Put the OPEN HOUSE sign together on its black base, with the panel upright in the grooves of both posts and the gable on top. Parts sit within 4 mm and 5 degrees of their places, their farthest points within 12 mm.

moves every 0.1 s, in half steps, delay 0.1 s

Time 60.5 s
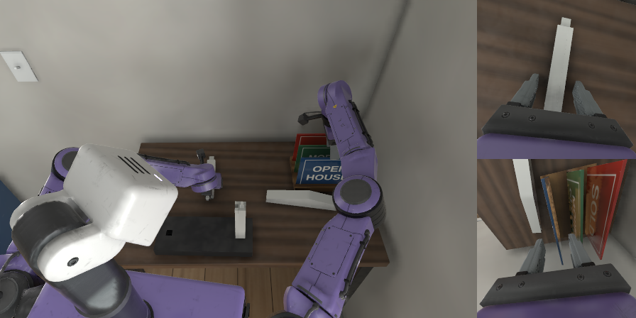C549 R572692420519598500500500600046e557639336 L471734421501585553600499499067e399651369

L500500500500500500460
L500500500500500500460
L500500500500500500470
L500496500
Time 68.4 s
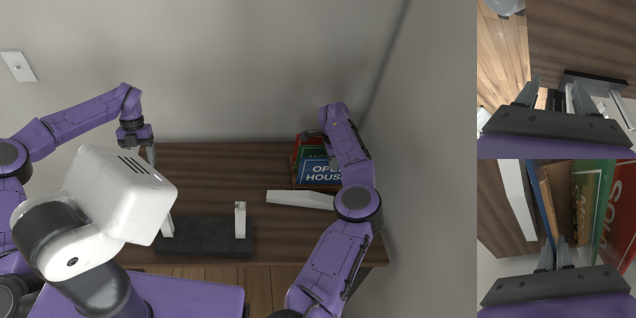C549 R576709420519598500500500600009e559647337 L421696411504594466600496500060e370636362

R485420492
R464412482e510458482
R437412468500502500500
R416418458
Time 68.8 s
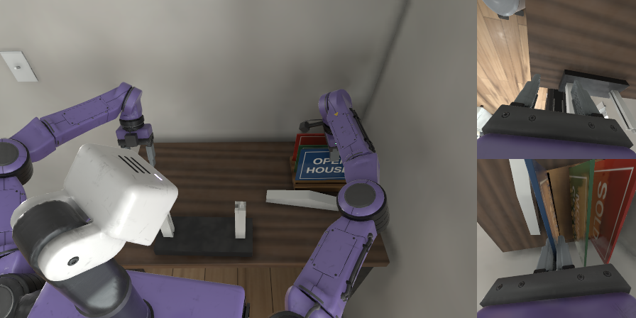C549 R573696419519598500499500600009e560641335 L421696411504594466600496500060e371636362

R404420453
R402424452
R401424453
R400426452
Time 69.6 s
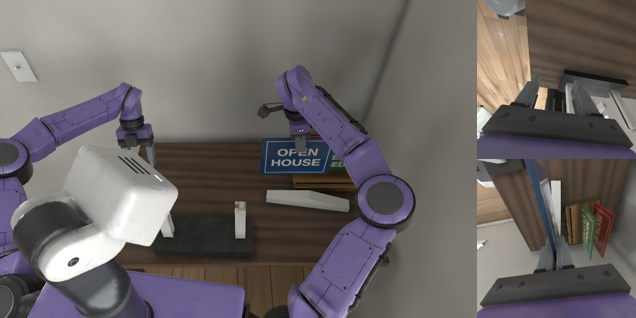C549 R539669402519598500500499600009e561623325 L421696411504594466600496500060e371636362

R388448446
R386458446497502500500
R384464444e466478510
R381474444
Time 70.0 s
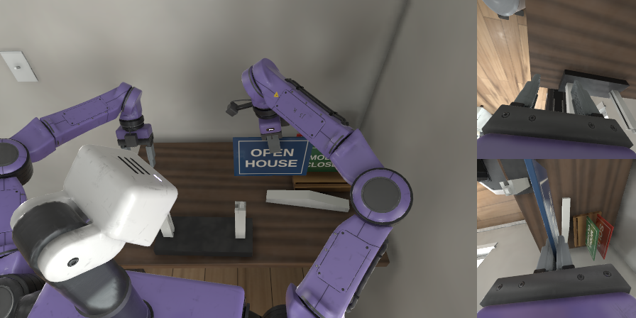C549 R519659392519598500501499600009e556617324 L421696411504594466600496500060e371636362

R381482444
R380490443
R382492441
R382496441
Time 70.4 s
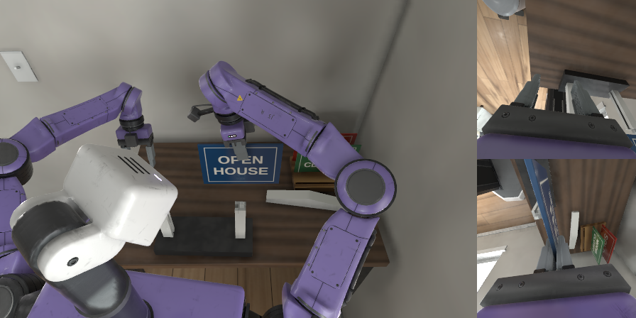C549 R497655382520598499502500600009e549613327 L421696411504594466600496500060e371636362

R384498444501502501500
R402506452
R430520467
R462524480499500501500
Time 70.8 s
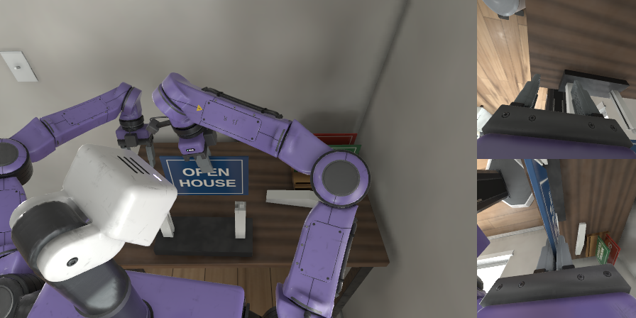C549 R476654372520598500503499600009e538612331 L421696411504594466600496500060e371636362

R485516492
hold
R500500500
hold
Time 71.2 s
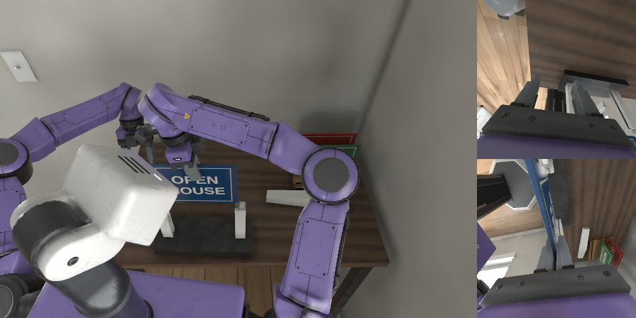C549 R472658370519598499503500600009e536613334 L421696411504594466600496500060e371636362

hold
R501508501
R500516503501502501500
R500520503
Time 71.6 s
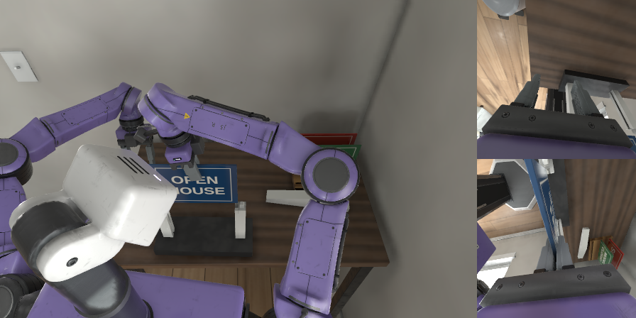C549 R472658370519598500503500600009e536614334 L421696411504594466600496500060e370636362

R500520503
R501518501
R500518500
R500516500
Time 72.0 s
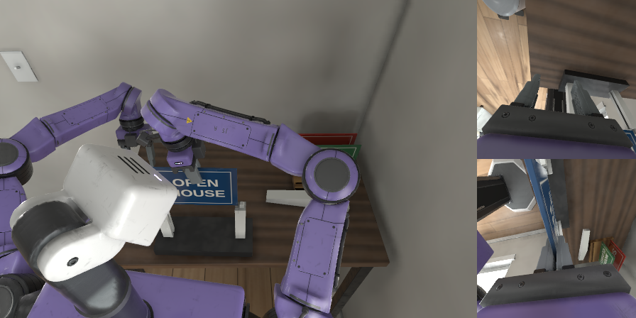C549 R472662370519598500503499600009e537616335 L421696411504594466600496500060e370636362

R500514500
R500508500
hold
hold
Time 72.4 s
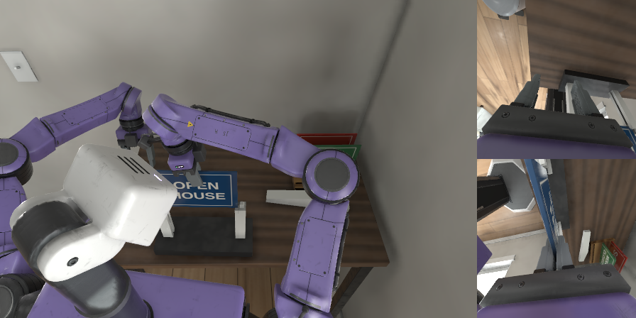C549 R472665370519598500503499600009e538617336 L421696411504594466600496500060e370636362

hold
R500516497
R500536500
R500564500
R500582500
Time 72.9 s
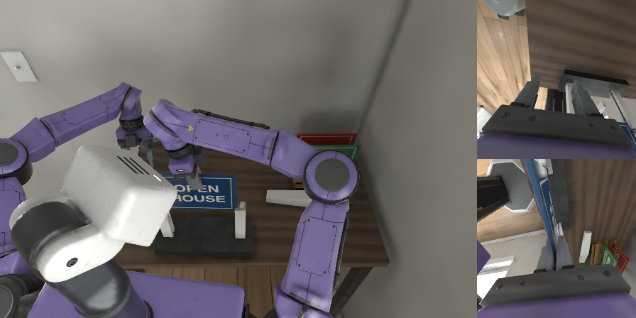C549 R472669370519598500503499600009e538619337 L421696411504594466600496500060e370636362

R500596500e512558527
R500600500
R500602500
R500596500
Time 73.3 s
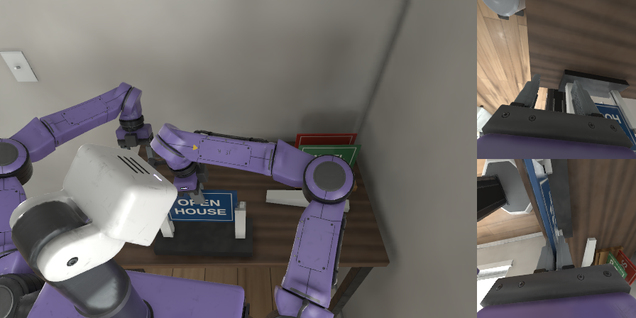C549 R472686371519598500503499600009e540628341 L421696411504594466600496500060e370636362

R499578499
R500558497
R499538499
R500526500
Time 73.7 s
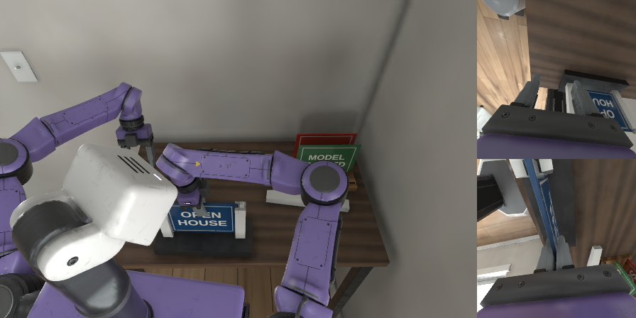C549 R471700370519598500503500600009e540636344 L421696411504594466600496500060e370636362

R500514500
hold
hold
R500502500500500500531
R500500500
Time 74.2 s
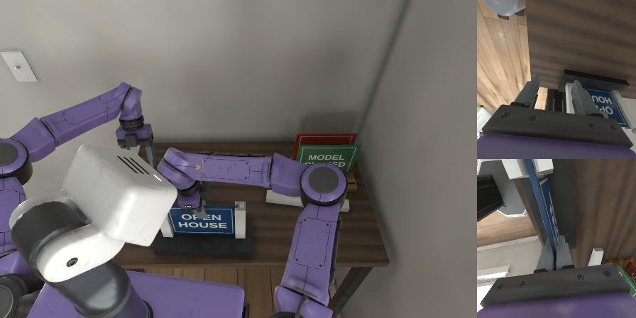C549 R471703370519598500503499600009e540638345 L421696411504594466600496500060e370636362

hold
R499494501
R494476500
R492454500
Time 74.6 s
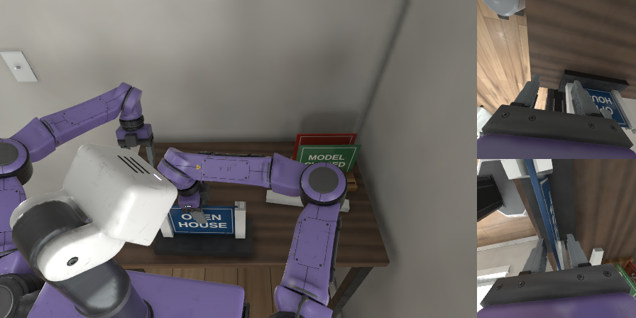C549 R471702371519598500503499600040e540638345 L421696411504594466600496500060e370636362

R490426501
R494412508
R523426528501502504500
R561454550501504510515
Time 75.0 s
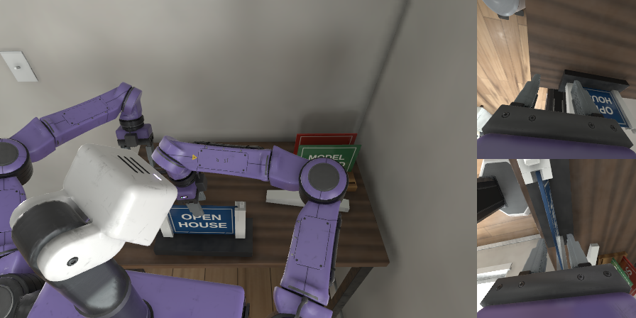C549 R470689371519598500503499600040e539630342 L421696411504594466600496500060e371636362

R593484566501504513500
R605502574501504513500
R608512571502504511500
R607516567502504511500
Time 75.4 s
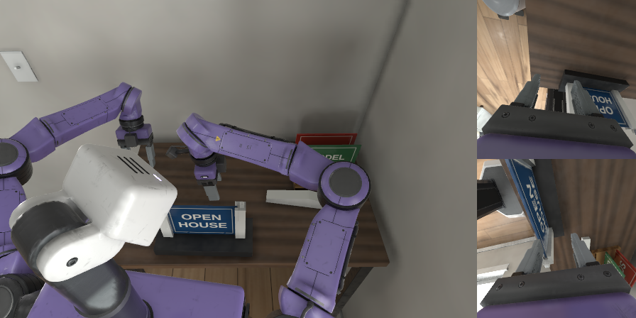C549 R484686382512599500506499600055e549631338 L421696411504594466600496500060e370636362

R608518563502504511500
R611522560501504513500e555532471
R613526556501504513500e549536473
R615530549501504513500
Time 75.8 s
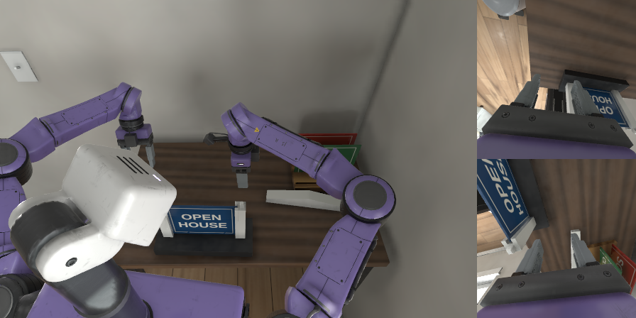C549 R506690395502600501509499600055e562638332 L421696411504594466600496500060e370636362

R613534542501504513500
R615538532501506513500
R617544522502506511500
R616550512502504514500
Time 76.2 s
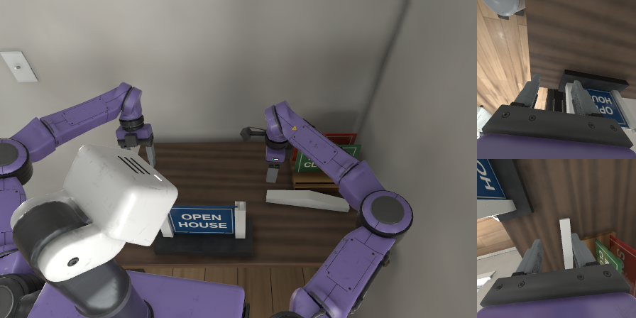C549 R525695402495600501511499599055e568642328 L421696411504594466600496500060e370636362

R613556503502504514500
R612560499501504513500
R602566497501504510500
R589570498501504510500
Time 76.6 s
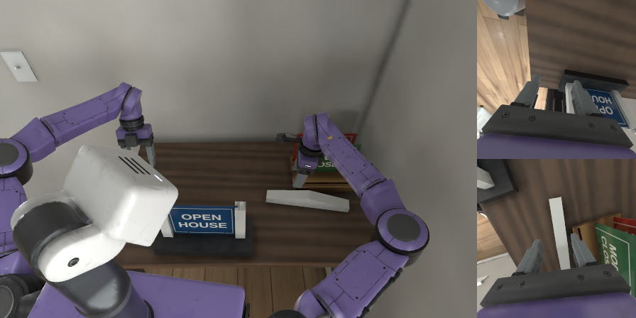C549 R546705403486599503514499599055e575648321 L421696411504594466600496500060e370636362

R557568499
R527558499501502504500
R503536500
hold
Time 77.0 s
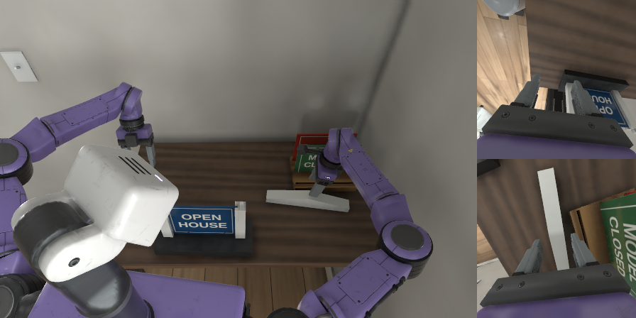C549 R558717403481598503516500599055e577654318 L421696411504594466600496500060e370636362

hold
hold
R500500500
R500502500
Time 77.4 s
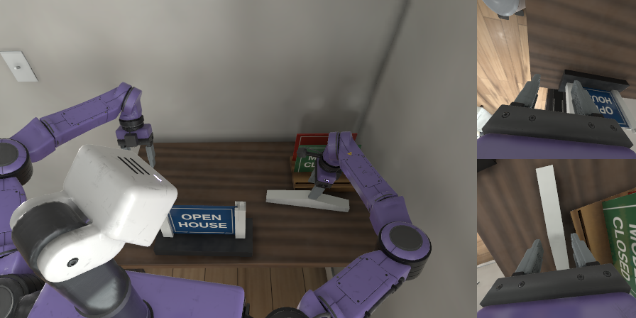C549 R558719403481598504516499599055e577654318 L421696411504594466600496500060e370636362

R497518500
R494534500497500500500
R490550501
R490554501
